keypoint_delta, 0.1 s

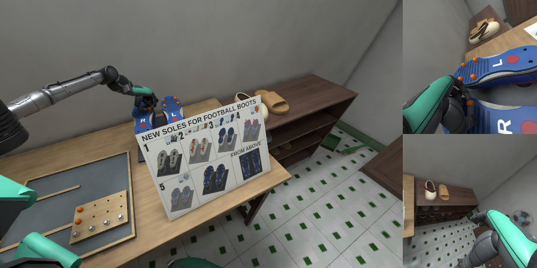R 463 4 208, 0 100 0, 34 0 94, 96, tips 15 -12 123, 21 106 124, 4 106 125, -13 107 122, -28 104 102. L -253 420 588, 0 100 0, -69 0 -72, 4, tips 17 -33 107, 19 -59 109, 7 -45 63, -10 -43 56, -22 -42 51. Base. Head 20 39. Camera 555, -3 70 71, 100 4 0

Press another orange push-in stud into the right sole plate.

R500500500 L499498500500501500500501500t499501500i501499500m500500501r500500500l500500500 B500500500
